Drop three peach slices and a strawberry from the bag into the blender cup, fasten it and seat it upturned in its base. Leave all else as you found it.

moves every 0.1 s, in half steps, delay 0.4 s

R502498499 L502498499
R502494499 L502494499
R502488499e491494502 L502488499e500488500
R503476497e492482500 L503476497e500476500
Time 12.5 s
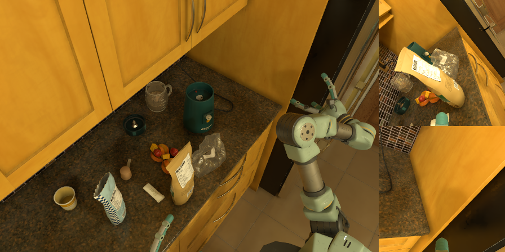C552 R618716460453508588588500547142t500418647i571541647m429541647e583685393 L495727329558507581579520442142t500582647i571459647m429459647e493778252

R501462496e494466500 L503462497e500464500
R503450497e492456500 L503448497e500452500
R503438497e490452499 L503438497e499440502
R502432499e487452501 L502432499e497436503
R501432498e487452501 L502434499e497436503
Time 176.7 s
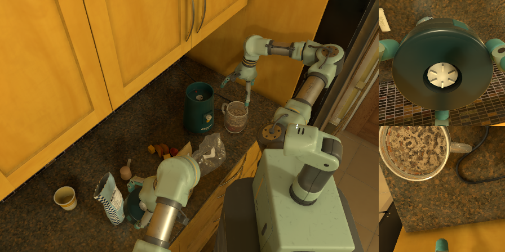C552 R560752500490599496477502597142t500418646i571541647m429541646e625680465 L473707344459591512477502403097t500557647i548472646m451472646e484674271

R458496487500492500500 B500499485
R458498487500492500500 B499499484
R456496487501492502500e469512523 B499499484
R454496488501492502500 B500499483
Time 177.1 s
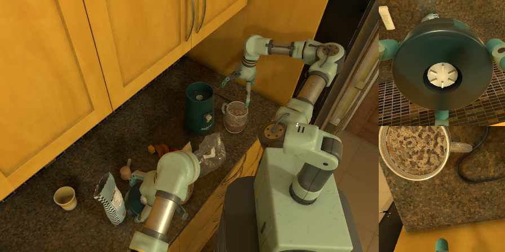C552 R560752500491599496477502597142t500418646i571541647m429541646e625680466 L473707348460591513474502404097t500557647i548472646m451472646e481674275

R452496487500490500500 B500499482
R448496486500490500500 B500499482
R446498486500490500500 B500499482
R446498486500490500500 B500499481
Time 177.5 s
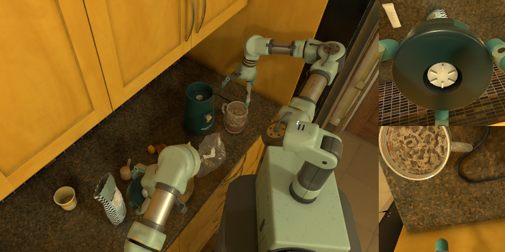C552 R561752500490599496478502597142t500418646i571541647m429541646e627680468 L474707353460591515469502405097t500557647i548472646m451472646e479674280

R442498485500490500500 B500499480
R442498485500488500500e455512530 B500499479
R442496485499488502500e455516530 B500499479
R438496484500488500500e453518531 B500499478
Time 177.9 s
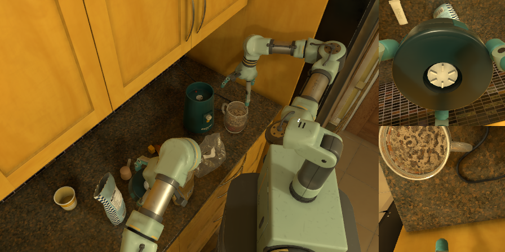C552 R561752500490599496478502597142t500418646i571541647m429541646e628681470 L475707360461591517464502407097t500557647i548472646m451472646e476674285

R436496483500488500500e450520533 B500499478
R434496483500490500500 B500499478
R434496483502488501500 B499499478
R434498483502488501500 B499499477
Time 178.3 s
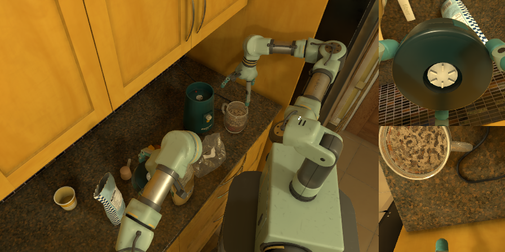C552 R561752500491599496477502597142t500418646i571541647m429541646e629682472 L476707366462591519459502409097t500557647i548472646m451472646e473674292

R435498481499488502500 B500498476
R433498480499488502500 B500498476
R428498481500486500500 B500499475
R426498481500486500500 B500499475
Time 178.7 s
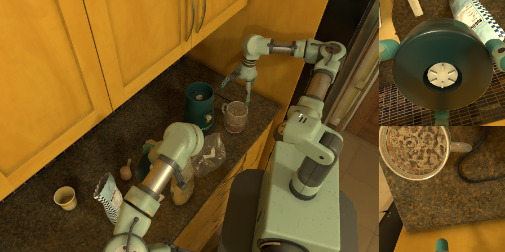C552 R561752500491600496478502597142t500418646i571541647m429541646e631685474 L478707373464591522453502412097t500557647i548472646m451472646e470674300

R427496479500486500500 B500499475
R426496481500486500500 B500498475
R426496481500486500500 B500499475
R426496481500488500500 B500499474
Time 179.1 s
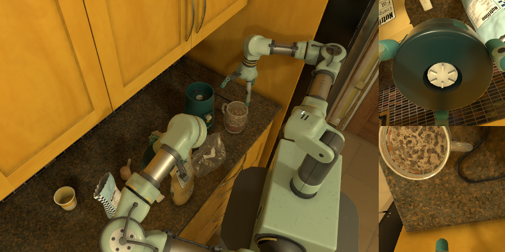C552 R561752500490599496478502597142t500418646i571541647m429541646e632688477 L481707380465591524447502415097t500557647i548472646m451472646e468674308

R424498480499488502500 B499499474
R425496478501486502500 B499498474
R424496480501486502500 B500498474
R424496480502486501500 B500498474
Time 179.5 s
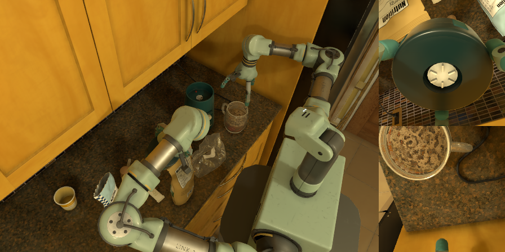C552 R561752500491599496477502597142t500418646i571541647m429541646e633694479 L485707389467591527441502420097t500557647i548472646m451472646e466674317

R423498480500486500500 B500499474
R421498479500486500500 B500499474
R423496478500486500500 B500499473
R423496478500486500500 B500498473
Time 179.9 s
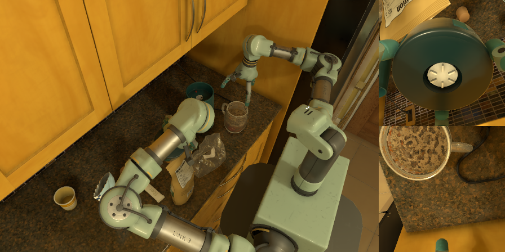C552 R561752500490599496477502597142t500418646i571541647m429541646e633702480 L489706397469591529435502424097t500557647i548472646m451472646e465674327

R423496480500486500500 B500498473
R423496480502486501500 B500498474
R422496482502486501500 B499499474
R423496480502486501500 B499499474
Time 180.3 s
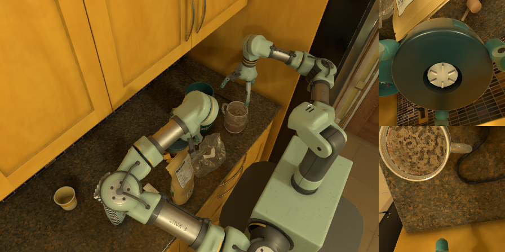C552 R560752500490599495478502597142t500418646i571541647m429541646e632709481 L493707404472591531429502430097t500557647i548472646m451472646e464674336

R423496478502486501500 B500499474
R423496478500486500500 B500498474
R423496480500486500500e415518511 B500498474
R424498480500486500500 B500499474
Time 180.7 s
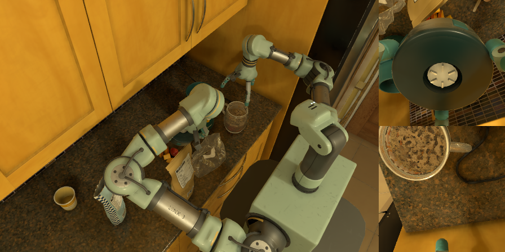C552 R561752500490599496477502597142t500418646i571541647m429541646e630713481 L498707411474591533424502435097t500557647i548472646m451472646e464674346

R424496480500486500500 B500499475
R425496478500486500500 B500499475
R425496478502486501500 B500498475
R427496479502486501500 B500499475
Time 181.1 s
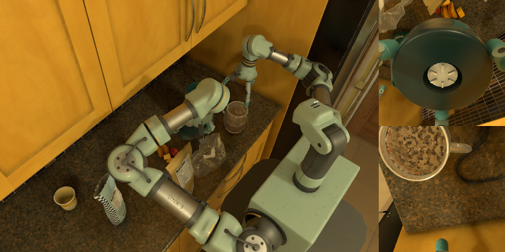C552 R560752500491599496477502597142t500418646i571541647m429541646e629715481 L505706418477591535419502441097t500557647i548472646m451472646e465674355

R428496481502488501500 B499499476
R430496482500488500500 B499499476
R431494480500488500500e427510502 B500498476
R431496480500488500500 B500498477
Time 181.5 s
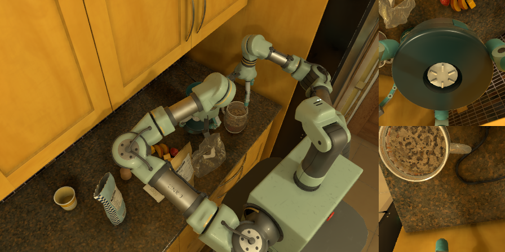C552 R560752500491599496477502597142t500418646i571541647m429541646e628716480 L511707424479591537415502447097t500557647i548472646m451472646e467674365

R430498482499488502500 B500499478
R432498482500488500500 B500499478
R435496481502488501500 Lt499470496i464519491m538523489 B500499478
R437496481502488501500 B500499478
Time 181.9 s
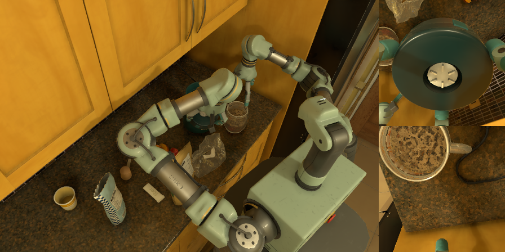C552 R560752500491599496477502597142t500418646i571541647m429541646e627717478 L517706429482591539411502454097t500557647i548472646m451472646e469674373

R439496482502488501500 B500499479
R440496483500488500500 B500499480
R440496483500488500500e437506496 B499499481
R442496483500490500500e435508496 B500499481
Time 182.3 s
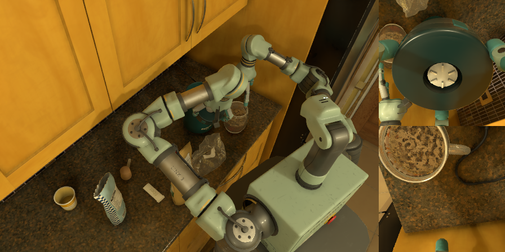C552 R559752500491599495477502597142t500418646i571541647m429541646e626717476 L522707433484591539409502459097t500557647i548472646m451472646e471674381

R442496483500490500500 B500499481
R444496484500492500500 B500499482
R446496486502490501500 B500499482
R450496485502490501500 B500499483
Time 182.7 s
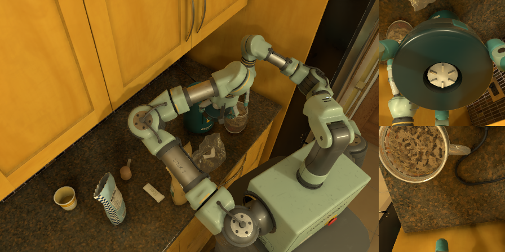C552 R559752500491599496476502597142t500418646i571541647m429541646e625717474 L529707437487591540406502465097t500557647i548472646m451472646e474674388

R452496486 B500499484
R454496486500492500500 B500499485
R456496487500492500500 B500499485
R456496487500492500500 B500499486
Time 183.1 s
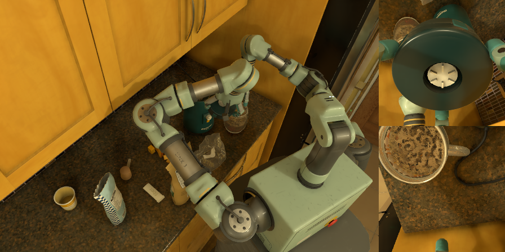C552 R559752500491599496476502597142t500418646i571541647m429541646e623717472 L534706440489591541405502470097t500557647i548472646m451472646e477674394

R460496488500492500500 B500499487
R462496488 B500499488
R464496489502494501500e456506493 B499499488
R466496489502494501500e456508493 B499500489
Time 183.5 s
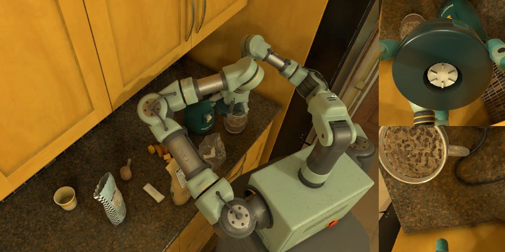C552 R559752500491599496476502597142t500418646i571541647m429541646e622717470 L538706442491591541404502474097t500557647i548472646m451472646e480674399

R468496488502494501500 B500500489
R470498488500494500500 B500500490
R471498491 B500499491
R475498492500496500500 B500499492
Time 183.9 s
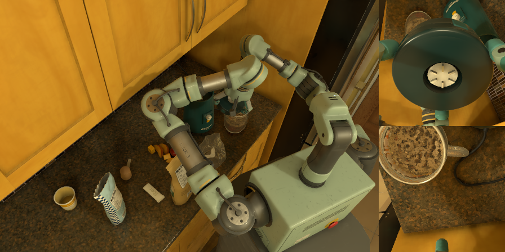C552 R558752500491599496476502597142t500418646i571541647m429541646e621716469 L542707444492591542403502478097t500557647i548472646m451472646e482674403

R479496493500496500500 B500499493
R481496493 B500500494
R484496492500496500500 B500500495
R486496492 B500500495
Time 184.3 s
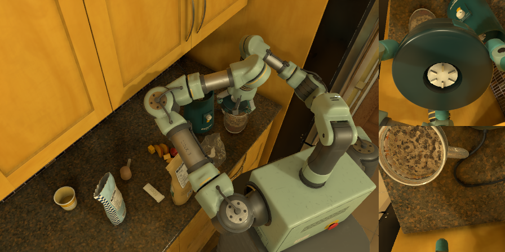C552 R558752500491599496476502597142t500418646i571541647m429541646e620717467 L545707445494591542402502480097t500557647i548472646m451472646e484674406

R487496493 B500500496
R491496494 B500500497
R493496494502498501500 B500500498
R495496497 B500500498
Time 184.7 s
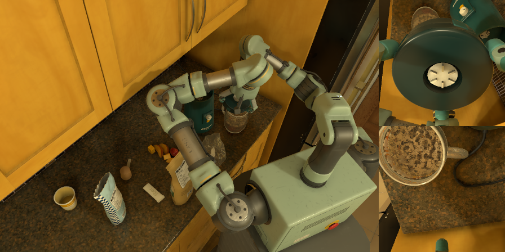C552 R558752500491599495476502597142t500418646i571541647m429541646e619716466 L547706446494591542402502482097t500557647i548472646m451472646e485674408

hold
Lt499471497i465520491m539522490
hold
hold
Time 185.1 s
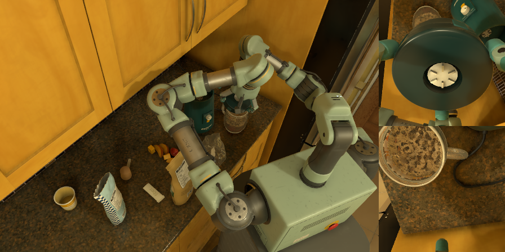C552 R557752500491599496476502597142t500418646i571541647m429541646e619716466 L548706446495591542402502483097t500557647i548472646m451472646e486674409

Lt499470496m541523488
hold
hold
Lt499470496i464519491m539523489
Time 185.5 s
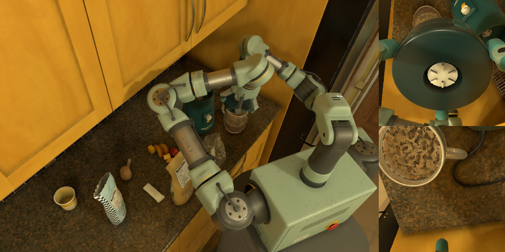C552 R557752500491599496475501597142t500418646i571541647m429541646e619716466 L548707447495591542401502483097t500558647i549472646m451472646e486674409

hold
hold
hold
hold
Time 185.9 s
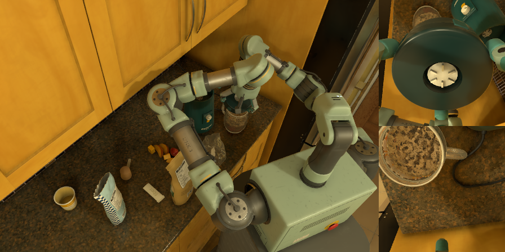C552 R557752500491599496475501597142t500418646i571541647m429541646e619716466 L548707447495591542401502483097t500558647i549473646m452472646e486674409

hold
hold
hold
hold
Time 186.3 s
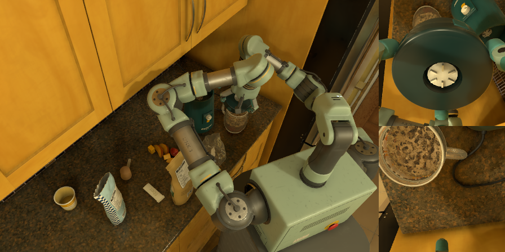C552 R557752500491599496475501597142t500418646i571541647m429541646e619716466 L548707447495591542401502483097t500557647i549472646m452472646e486674409

hold
hold
hold
hold
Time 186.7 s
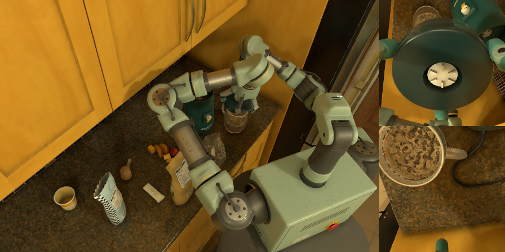C552 R557752500491599496475501597142t500418646i571541647m429541646e619716466 L548707447495591542401502483097t500557647i549472646m452472646e486674409

hold
hold
hold
Lt499470496i464518491m539524489
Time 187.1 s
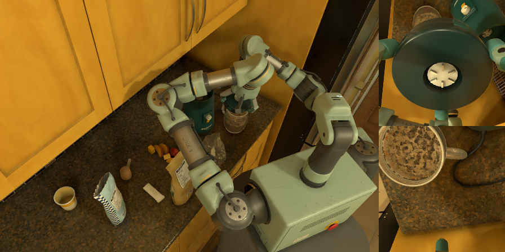C552 R557752500491599496475501597142t500418646i571541647m429541646e619716466 L548707447495591542401502483097t500557647i549472646m452472646e486674409

R503500495499500502500t500506500i496497500m505497500 L501498498
R518508486501502511500t500512500i490494500m511494500 L500506506499496498500
R537520478501506521500t500508502i490494503m510494503 L501516519496490493500t499470496i464518491m538523490
R558534468502510532500t500501500i499500500m501499500 L504526532492486490500
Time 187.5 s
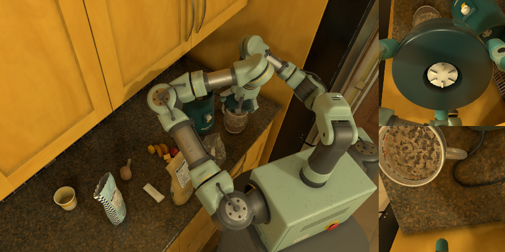C552 R557752500491599496475501597142t500418646i571541647m429541646e619716466 L548707447495591542401502483097t500557647i549472646m452472646e486674409

R574542463502512540500t500500499i498499499m501499499 L506534541491482487500
R579546458503514546500i500500498e633620458 L508540550489478485500
R579544458502514548500t500503500i498499499e627624440 L507546553488476482500
R571538458504514549500t500510502i489493502m512493502 L506550555486474482500
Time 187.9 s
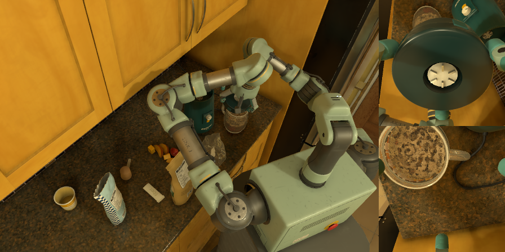C552 R559753498486599497476500597128t500427647i562536648m438536647e623720466 L548708448495591541402503481097t500557647i549472646m451472646e486675409

R561532462504514547500t500520502i476486502m525486502 L504550557486472484500
R550524466504516547500t500502500i496498500m504498500 L506550555485470486500
R541518469503516546500t500492498i510506498m489506498 L508552556485470486500
R534512472502516548500 L511552554485468488500
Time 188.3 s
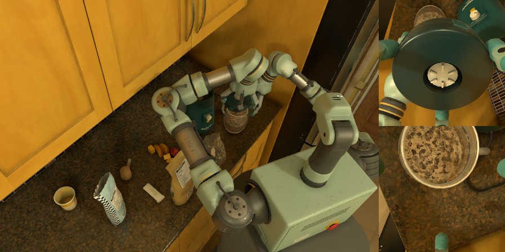C552 R570760493464593500484494598126t500428646i561535647m439535647e645737460 L549714455498594535405509470097t500557647i549472646m451472646e488682413

R529510475504516549500t500495499e537590406 L513554553484466490500
R524510477504516549500e521590402 L514552549485466494500
R519512482502516548500e503590400 L515552547485464496500
R513514489500518548500 L515550545484466498500
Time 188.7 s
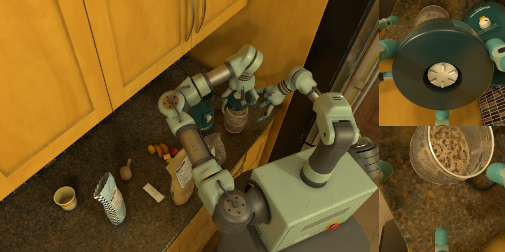C552 R578765487441580506495488599107t500435648i552530648m448530648e660753447 L551723464501596527412514454097t500557647i548472646m451472646e492690417

R507520496500518548500 L515548545482464497500
R501526502498520547500 L515548545482466497500
R496532509498520547500 L516546543484466498500
R490536514496518548500e429562422 L513542536486470498500e572506519
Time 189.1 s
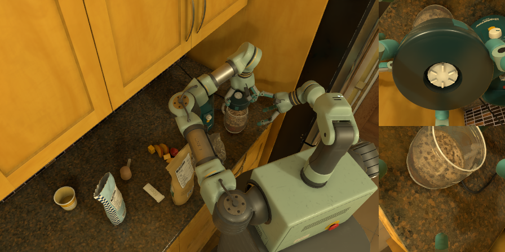C552 R582766484423562514507487599123t500430647i560535647m440535647e666768431 L553732473501598518423512438097t500557647i548472646m451472646e500695420

R487536517494518546500e422552432 L512536532488474499500e567502513
R488532515494516540500 L508528525490478497500
R491526512496512530500 L506520518494484498500t499470496i464519491m538521490
R494514507499508518500 L504510509496490499500
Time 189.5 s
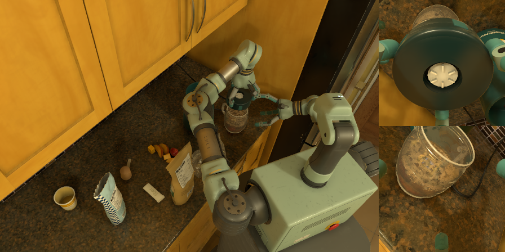C552 R582770485410537523521491597124t500430647i560535647m439535647e661780416 L556741481500600507438505422097t500557647i548472646m451472646e511698424

hold
hold
hold
hold
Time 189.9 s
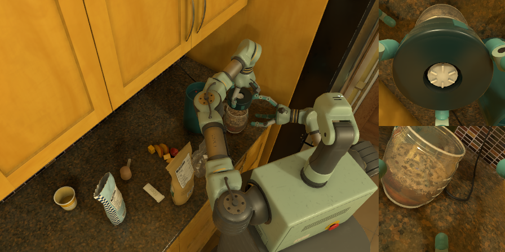C552 R580775488406518529530499595124t500430647i560535647m439535647e650787406 L558746486500600501448501415097t500557647i548472646m451472646e520698426

Lt499470496m539522490
hold
L497496495
R501498498
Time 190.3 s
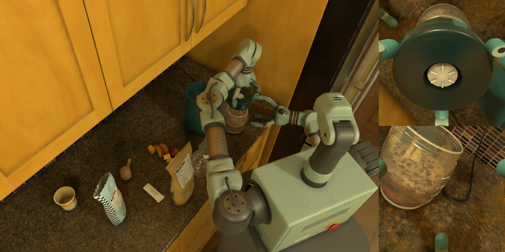C552 R580776489406515531531500595124t500430647i560535647m439535647e648788404 L558746486500600500449500414097t500557647i548472646m451472646e522698426

hold
hold
R499496498
hold
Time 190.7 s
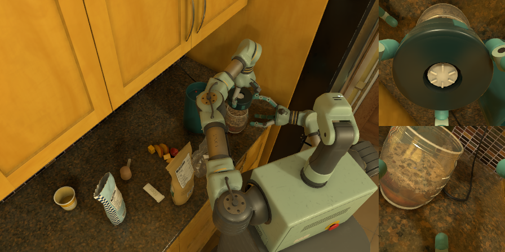C552 R580776489406516531531500595124t500430647i560535647m439535647e648788404 L558746486500600500449500414097t500557647i549472646m451472646e522698426

hold
hold
hold
hold
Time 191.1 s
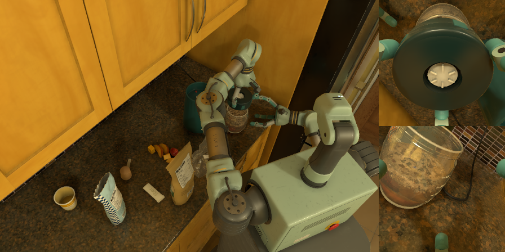C552 R580776489406516531531500595124t500430647i560535647m439535647e648788405 L558746486500600500449500414097t500557647i549472646m451472646e521698426

Rt500499501i488493501m513493501
Rt500489497i483490502m517491502
Rt500479492i483490502m517491502
Rt500478490i488493499m512493499
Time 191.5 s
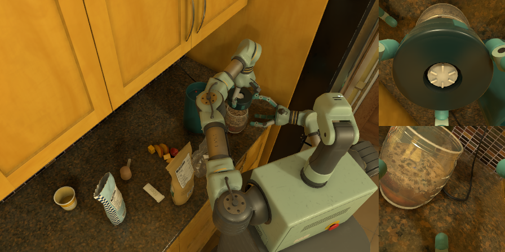C552 R580776489406516531531500595124t500430647i560535647m439535647e648788405 L558746486500600500449500414097t500557647i549472646m451472646e521698426

Rt500484492i492495498m508495498
Rt500490495
Rt500494497
Rt500494498
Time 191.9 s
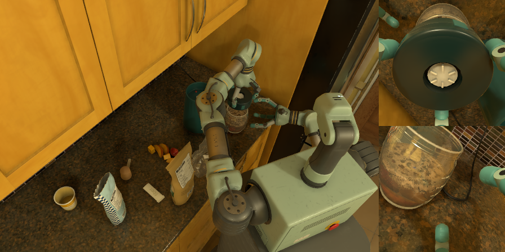C552 R580776489406516531531500595109t500419644i546526648m454527648e648788405 L558746486500600500449500414097t500557647i549472646m451472646e521698426

Rt500494497
Rt500494497
Rt500494496
Rt500494496
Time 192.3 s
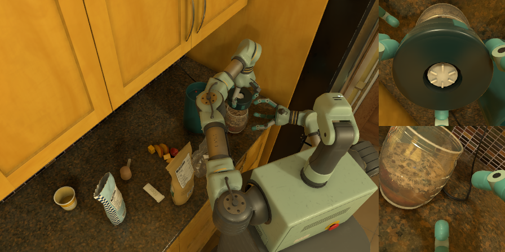C552 R580776489406516531531500595109t500401635i538522647m462522646e648788405 L558746486500600500449500414097t500557647i549472646m451472646e521698426

Rt500494496
Rt500495496
Rt500494495
hold
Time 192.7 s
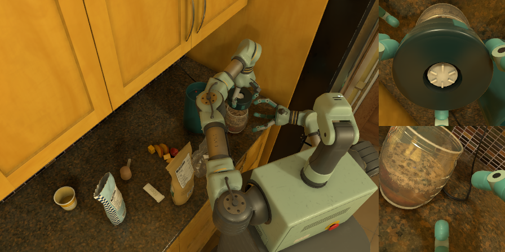C552 R580776489406516531531500595114t500393631i538522647m462522646e648788405 L558746486500600500449500414097t500557647i549472646m451472646e521698426

Rt500499498 Lt499470496m538523490
hold
hold
Rt500503502
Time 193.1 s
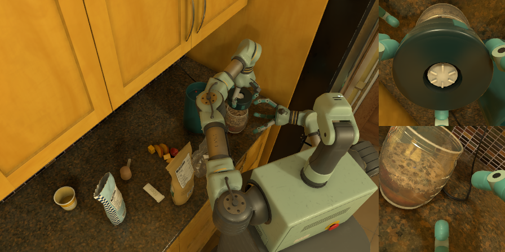C552 R580776489406516531531500595119t500385625i538522647m462522646e648788405 L558746486500600500449500414097t500557647i549472646m451472646e521698426

hold
hold
hold
hold
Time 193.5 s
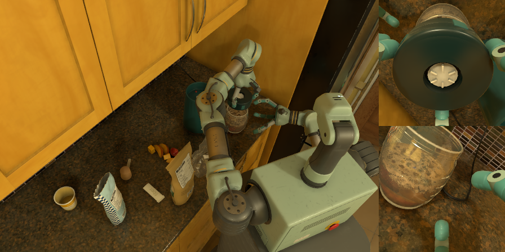C552 R580776489406516531531500595118t500386625i538522647m462522646e648788405 L558746486500600500449500414097t500557647i548472646m451472646e521698426

hold
hold
hold
hold
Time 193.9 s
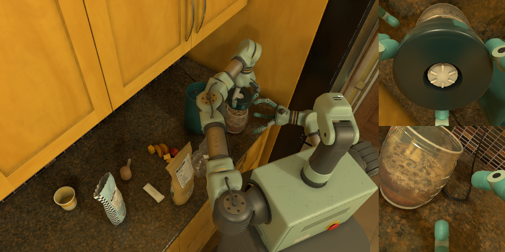C552 R580776489406516531531500595117t500388626i538522647m462522646e648788405 L558746486500600500449500414097t500557647i548472646m451472646e521698426

R483504502
R465514507
R448520511
R443522514
